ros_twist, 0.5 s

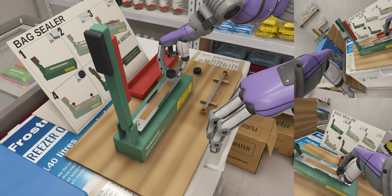R 627 -231 139, 9 22 -97, 93 -37 0, 18, tips 13 26 124, 24 60 126, 6 57 125, -10 43 56. L 482 105 273, 0 0 -100, -100 0 0, 96, tips 15 12 123, 21 -106 124, 4 -106 125, -13 -107 122. Camera 587 360 556, 14 -74 -66, -99 -14 -6

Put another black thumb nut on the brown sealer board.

right_twist: {linear: {x: -0.095, y: -0.198, z: -0.015}, angular: {x: 0.01, y: 0.00, z: -0.18}}
right_gripper: {position: 0.003}
right_thumb: {thumb_x: 0.001, thumb_y: -0.009, thumb_z: 0.003}
right_index: {index_x: 0.001, index_y: 0.000, index_z: 0.002}
right_middle: {middle_x: 0.000, middle_y: 0.005, middle_z: 0.002}
right_ring: {ring_x: 0.000, ring_y: 0.000, ring_z: 0.000}
left_twist: {linear: {x: 0.000, y: 0.000, z: 0.000}, angular: {x: 0.00, y: 0.00, z: 0.00}}
left_gripper: {position: 0.096}
left_thumb: {thumb_x: 0.000, thumb_y: 0.000, thumb_z: 0.000}
left_index: {index_x: 0.000, index_y: 0.000, index_z: 0.000}
left_middle: {middle_x: 0.000, middle_y: 0.000, middle_z: 0.000}
left_ring: {ring_x: 0.000, ring_y: 0.000, ring_z: 0.000}
